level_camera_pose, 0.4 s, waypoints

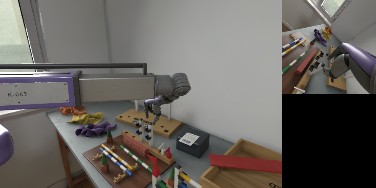R 30 331 676, -7 98 17, -67 -18 72, 13, tips 15 26 122, 15 70 123, 6 36 87, -9 31 78, -18 32 70. Base. Camera 512, -1 30 95, 100 4 0
R507583419493598517433482572013t500500500i500500500m500500500r500500500l500500500 B500500500

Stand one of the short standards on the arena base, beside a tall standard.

R507590419492598516433483572012i500501500l500500501
